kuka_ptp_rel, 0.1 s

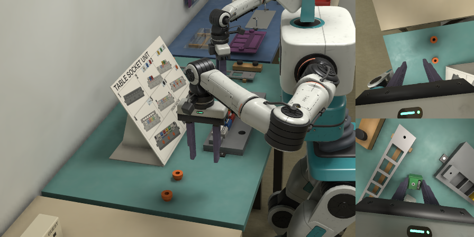R joints 114 73 -120 123 -88 81 30, 364 -327 33, 0 0 -100, -30 95 0, 44. L joints 116 76 -103 124 -78 97 -52, 350 330 123, 0 0 -100, 99 -17 0, 57. Torso joints 329. Base. Camera 171 1582 965, 17 -85 -49, -99 -16 -7

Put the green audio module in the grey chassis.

R: GRIP(34.1)
